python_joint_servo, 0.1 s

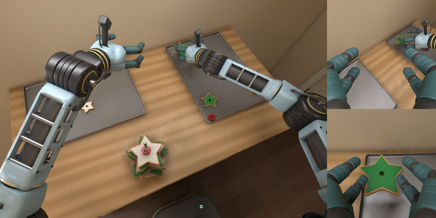R joints 80 30 -83 66 -145 43 -34, 775 -194 89, 86 1 -50, 2 -100 0, 64, tips 19 -40 131, 19 40 131, -19 33 135, -19 -32 134. L joints 94 38 -71 84 -96 52 -83, 664 74 282, 66 -56 -50, -65 -76 0, 71, tips 19 44 131, 19 -43 131, -19 -46 131, -19 46 131. Torso joints 626. Base. Camera 270 129 668, 41 -19 -89, -37 -93 4
right.servo_j([1.395, 0.531, -1.443, 1.159, -2.523, 0.758, -0.598])
right.gripper.move(0.064)
right.move_thumb(0.019, -0.040, 0.131)
right.move_index(0.019, 0.040, 0.131)
right.move_middle(-0.019, 0.033, 0.135)
right.move_ring(-0.019, -0.032, 0.134)
left.servo_j([1.639, 0.665, -1.232, 1.471, -1.680, 0.908, -1.443])
left.gripper.move(0.071)
left.move_thumb(0.019, 0.044, 0.131)
left.move_index(0.019, -0.043, 0.131)
left.move_middle(-0.019, -0.046, 0.131)
left.move_ring(-0.019, 0.046, 0.131)
torso.move(0.626)
base.move(0.000, 0.000, 0.000)

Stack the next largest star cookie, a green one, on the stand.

right.servo_j([1.413, 0.680, -1.434, 1.451, -2.435, 0.771, -0.677])
right.move_middle(-0.019, 0.023, 0.133)
right.move_ring(-0.019, -0.022, 0.133)
left.move_index(0.019, -0.044, 0.131)
